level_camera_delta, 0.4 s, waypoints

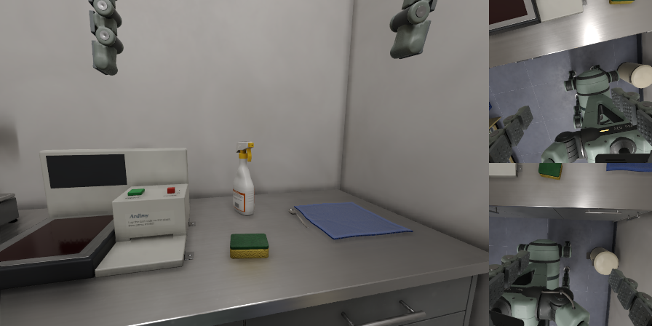R 201 -58 188, -10 98 14, 99 10 3, 116. L -195 -56 191, 0 100 0, 98 0 21, 116. Camera 304, 0 15 99, 100 0 0

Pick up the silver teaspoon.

R637551547517524520500 L500500500500500500500
